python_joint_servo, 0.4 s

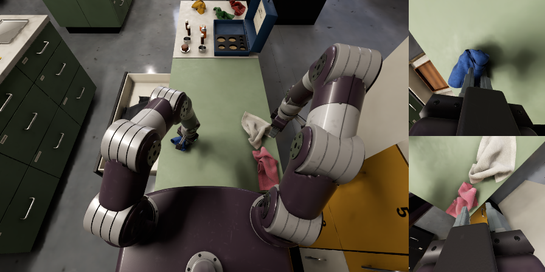R joints 19 35 20 99 0 26 -69, 435 -316 328, 0 0 -100, 77 -64 0, 41. L joints -19 52 43 67 -44 18 24, 470 96 172, 15 18 -97, -59 -77 -23, 16. Torso joints 838. Base. Head 0 60. Camera 11 -1 1023, 50 0 -87, 0 -100 0
right.servo_j([0.327, 0.610, 0.352, 1.720, -0.002, 0.455, -1.201])
right.gripper.move(0.041)
left.servo_j([-0.339, 0.909, 0.751, 1.167, -0.770, 0.316, 0.420])
left.gripper.move(0.016)
torso.move(0.838)
base.move(0.000, 0.000, 0.000)
head.move(0.000, 1.049)

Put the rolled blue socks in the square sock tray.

right.servo_j([0.327, 0.610, 0.353, 1.721, -0.002, 0.453, -1.201])
left.servo_j([-0.336, 0.849, 0.733, 1.233, -0.732, 0.323, 0.378])
left.gripper.move(0.008)
